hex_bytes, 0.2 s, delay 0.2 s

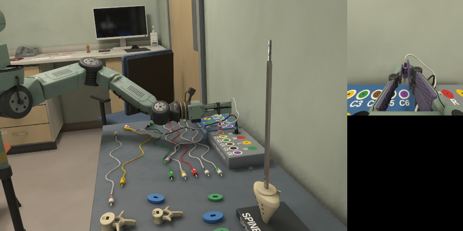R 175 343 1165, 99 -1 11, 11 -5 -99, 11. Base. Camera 1221, -2 30 95, 100 6 0

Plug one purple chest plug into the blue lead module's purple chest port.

7F68068008177F47FFFFF800800800
